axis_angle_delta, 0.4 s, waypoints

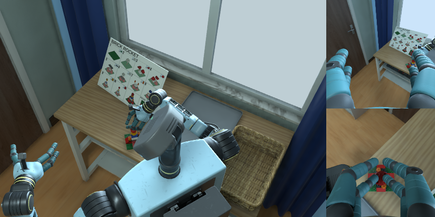R 547 -90 136, 20 59 -78, 95 -31 0, 6, tips 19 -11 131, 19 11 131, -19 11 131, -19 -12 131. L 346 341 512, 87 -40 -27, -43 -90 -6, 112, tips 19 66 131, 19 -66 131, -19 -66 131, -19 66 131. Base. Camera -402 297 1467, 55 -33 -76, -51 -86 0

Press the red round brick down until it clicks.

right position: 0.1 0.1 0.7; rotation: 0.02 0.10 -0.99 0.5; gripper: 0.6; thumb: 0.0 0.0 0.0; index: 0.0 0.0 0.0; middle: 0.0 -0.1 0.0; ring: 0.0 0.2 -0.1
left position: 0.0 0.0 0.0
base: 0.0 0.0 0.0
